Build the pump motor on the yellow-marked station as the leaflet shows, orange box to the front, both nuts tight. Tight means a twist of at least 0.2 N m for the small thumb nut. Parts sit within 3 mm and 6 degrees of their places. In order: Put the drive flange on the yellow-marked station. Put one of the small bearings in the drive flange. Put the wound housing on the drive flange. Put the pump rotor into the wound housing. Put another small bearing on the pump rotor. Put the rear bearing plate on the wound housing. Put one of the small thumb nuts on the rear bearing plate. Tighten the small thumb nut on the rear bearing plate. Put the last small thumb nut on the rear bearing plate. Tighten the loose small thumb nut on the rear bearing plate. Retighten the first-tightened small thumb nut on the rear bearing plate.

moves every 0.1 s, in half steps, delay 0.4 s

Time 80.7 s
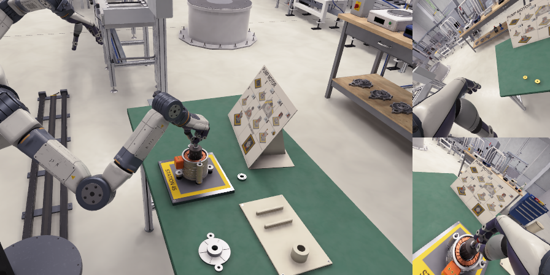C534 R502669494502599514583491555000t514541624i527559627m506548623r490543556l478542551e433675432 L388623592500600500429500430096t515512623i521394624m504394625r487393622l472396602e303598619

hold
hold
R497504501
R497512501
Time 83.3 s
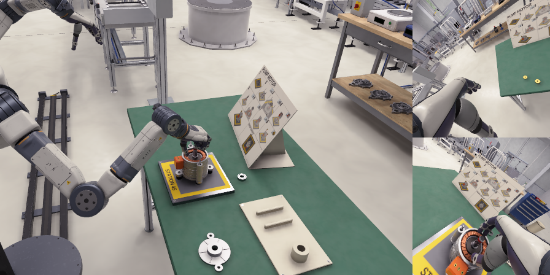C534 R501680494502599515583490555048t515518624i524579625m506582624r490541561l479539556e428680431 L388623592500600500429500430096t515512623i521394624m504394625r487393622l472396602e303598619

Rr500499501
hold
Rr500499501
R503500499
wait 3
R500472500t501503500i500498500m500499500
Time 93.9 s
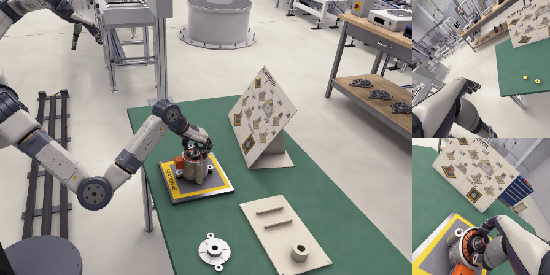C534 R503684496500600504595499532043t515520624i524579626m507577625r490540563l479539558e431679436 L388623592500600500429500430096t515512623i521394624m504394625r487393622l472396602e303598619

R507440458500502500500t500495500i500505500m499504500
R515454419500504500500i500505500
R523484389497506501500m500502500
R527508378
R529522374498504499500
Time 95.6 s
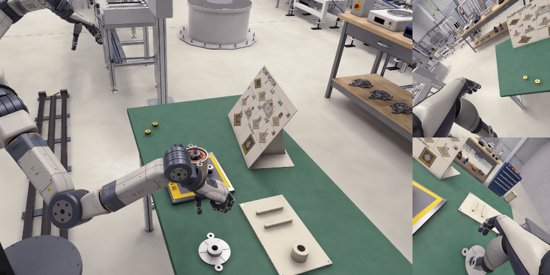C534 R518686426500600501598500522058t515510625i524583626m507583626r490540566l478539560e422673414 L388623592500600500429500430096t515512623i521394624m504394625r487393622l472396602e303598619

R502534501
R501520503
hold
R500500500
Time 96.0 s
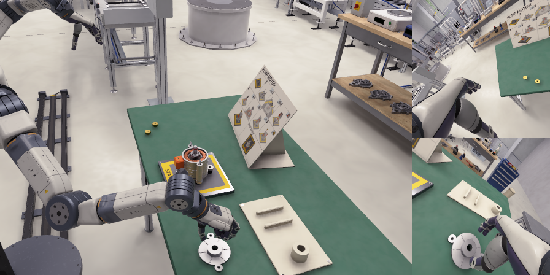C534 R520696412500600500598500519058t515510625i524583626m507583626r490540566l478539560e420674413 L388623592500600500429500430096t515512623i521394624m504394625r487393622l472396602e303598619

hold
hold
R499514502
R499526502499498502500
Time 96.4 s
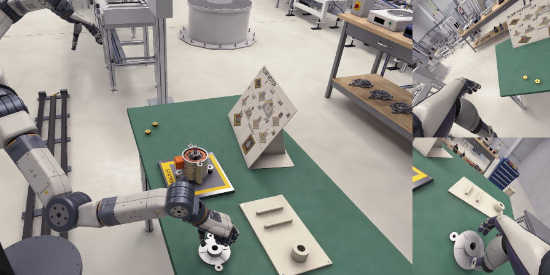C534 R520701412500600500598500519058t515510625i524583626m507583626r490540566l478539560e420676414 L388623592500600500429500430096t515512623i521394624m504394625r487393622l472396602e303598619

R497532501
R500524500
R500520500
R500514500
R500508500
R500504500
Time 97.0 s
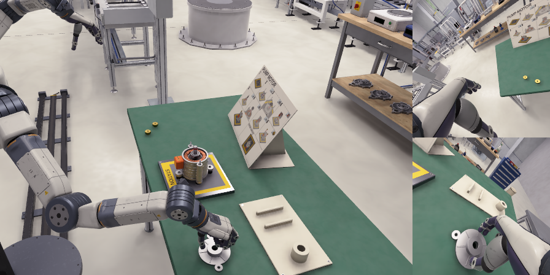C534 R520704412500600499598500520058t515510625i524583626m507583626r490540566l478539560e419677414 L388623592500600500429500430096t515512623i521394624m504394625r487393622l472396602e303598619

hold
hold
hold
Rt500512500i500488500m500488500
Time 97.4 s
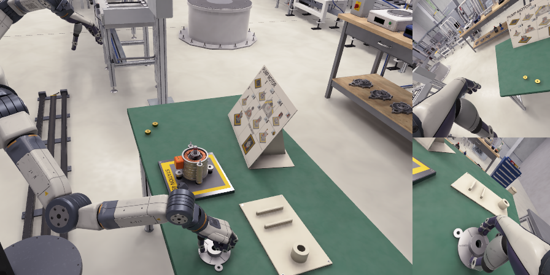C534 R520708412499600500598501520058t515510625i524583626m507583626r490540566l478539560e419678415 L388623592500600500429500430096t515512623i521394624m504394625r487393622l472396602e303598619

hold
Rt500511500i500488500m500488500
Rt500500499i500499499m500499499
Rt501508498i499496499m500496498r500500499l501501499
Rt501517496i499493498m499493497r500500497l501500497
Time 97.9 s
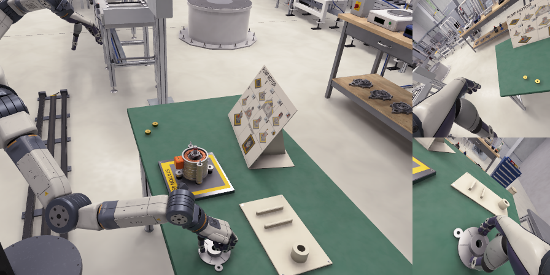C534 R520708412500600500598501520053t515513625i524580626m507580626r490540566l478539560e418678415 L388623592500600500429500430096t515512623i521394624m504394625r487393622l472396602e303598619

Rt502523495i498489498m499490497l501500497
Rr500500497l501500497
R500490500i499488498m500489497r500500497l501500497
R500474500r500500497
R500452500r500500497l500500498
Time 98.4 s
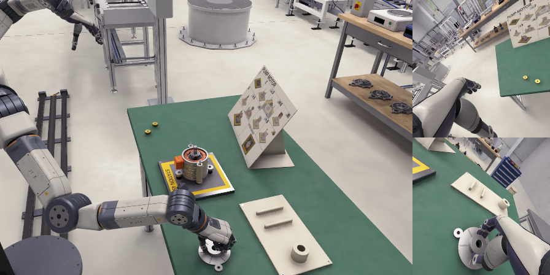C534 R520708412499600500598501520040t515519624i524573625m506573625r490540565l479539559e418678415 L388623592500600500429500430096t515512623i521394624m504394625r487393622l472396602e303598619

R500434500
R496420511t501522495r500501497l500501498
R492408530
R487410557500498500500
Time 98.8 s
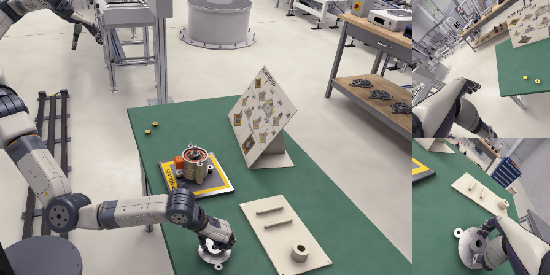C534 R520706412500600500598501520039t515519624i524572626m506573625r490540561l480539555e419678414 L388623592500600500429500430096t515512623i521394624m504394625r487393622l472396602e303598619

R485426581500496500500t502522495r499501499l500501499
R480446599502496501500
R479460605502496501500
R478464609502496501500r500502499l500501499
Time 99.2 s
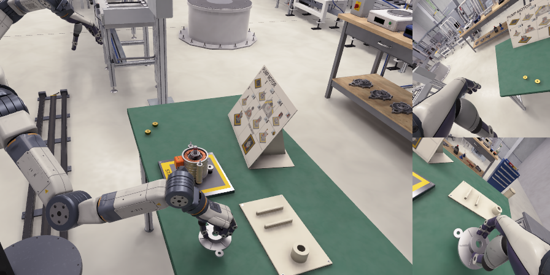C534 R519691415500600500598500520038t515519624i524572626m506573625r491540558l479540553e421673412 L388623592500600500429500430096t515512623i521394624m504394625r487393622l472396602e303598619

R478466609500494500500e517490511
R477466608
R477468608500496500500
R478468609502496501500
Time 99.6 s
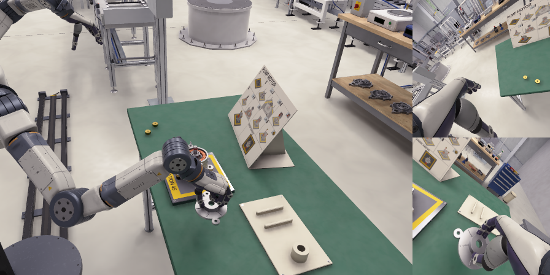C534 R516679433500600500597500522038t514519624i524572626m506573625r490541557l479541552e423672414 L388623592500600500429500430096t515512623i521394624m504394625r487393622l472396602e303598619

R478468609502494501500
R477466608
R477466608502496501500
R478470606503494499500
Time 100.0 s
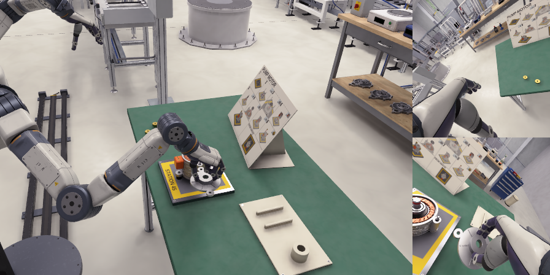C534 R511673455500600499597500525038t514519624i524572626m506573625r490543556l478542551e427670417 L388623592500600500429500430096t515512623i521394624m504394625r487393622l472396602e303598619

R479476605
R482492586500496500500
R488514559
R494530531
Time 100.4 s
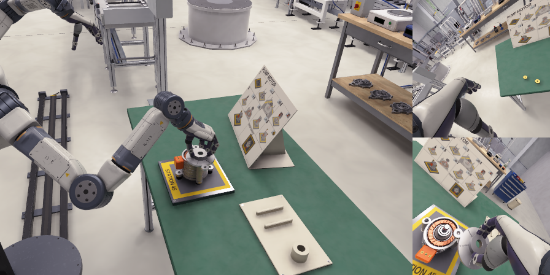C534 R507666477500600499596500528038t514519624i524572626m506573625r490543556l478542551e434666424 L388623592500600500429500430096t515512623i521394624m504394625r487393622l472396602e303598619

R498534512
R499524502
hold
hold
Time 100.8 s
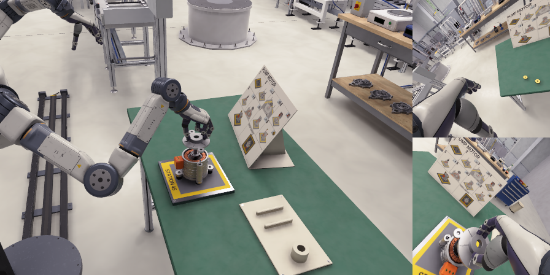C534 R503665494500600499595500531038t514519624i524572626m506573625r490543556l478542551e439666434 L388623592500600500429500430096t515512623i521394624m504394625r487393622l472396602e303598619

hold
R498500499
hold
hold
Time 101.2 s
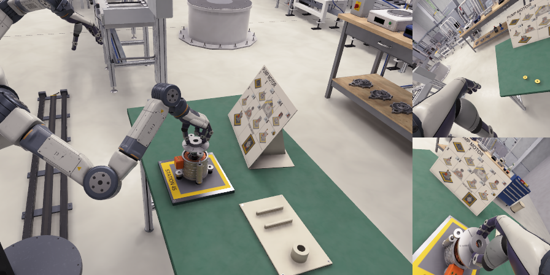C534 R503670496500600500595500531038t514519624i524572626m506573625r490543556l478542551e438668435 L388623592500600500429500430096t515512623i521394624m504394625r487393622l472396602e303598619

hold
R500508500503500499500
R500520500
R500528500503498499500
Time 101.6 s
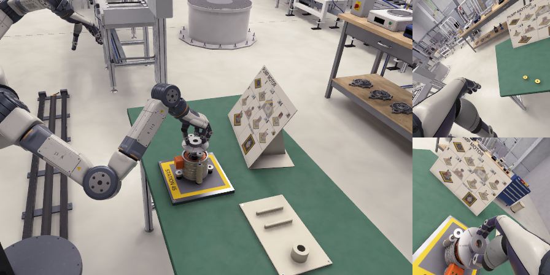C534 R503670496500600500595500531038t514519624i524572626m506573625r490543556l478542551e437668434 L388623592500600500429500430096t515512623i521394624m504394625r487393622l472396602e303598619

R500528500t503522495i498488497
R499528502
R499528502
R499524502
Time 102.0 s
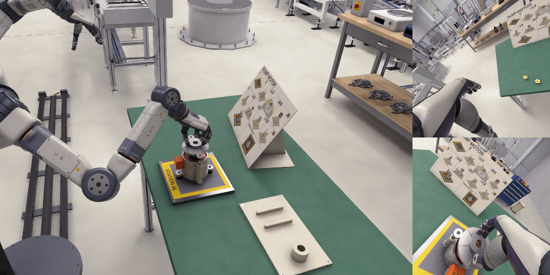C534 R503673496500600501595500531038t514519624i524572626m506573625r490543556l478542551e437670434 L388623592500600500429500430096t515512623i521394624m504394625r487393622l472396602e303598619

R500520500
hold
hold
R500502500
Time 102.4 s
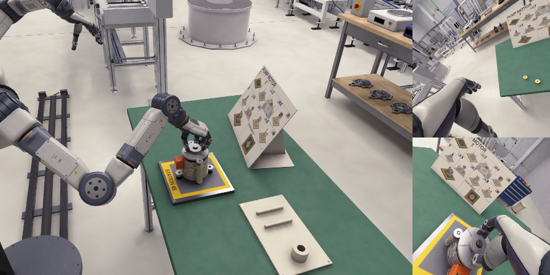C534 R503679496500600501595499532038t515519624i524572625m506572625r490543556l478542551e434672432 L388623592500600500429500430096t515512623i521394624m504394625r487393622l472396602e303598619

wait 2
Rt501511498i499494499m500495499
Rt500499500i500499500m500499500
Rt500498500i500502500m500502500
Rt500496500i500504500m500504500
Rt500495500i500508500m500507500r500499502l500499501
R500500500m500506500r500497503l501497503
R500500500t500499500i500503500r500498506l501498505
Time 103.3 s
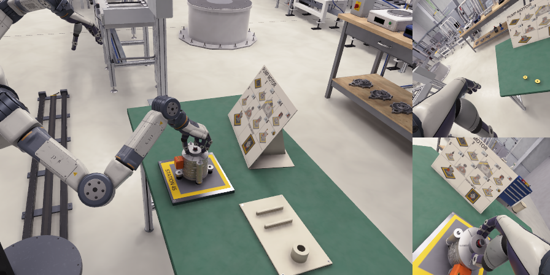C534 R503680496500600501595499532041t515517624i524573626m506573626r490543556l478542551e434673432 L388623592500600500429500430096t515512623i521394624m504394625r487393622l472396602e303598619

Rm500501500r500499504l500499503
R500492500l500500502
R500480500r500500502l500500502
R500468500
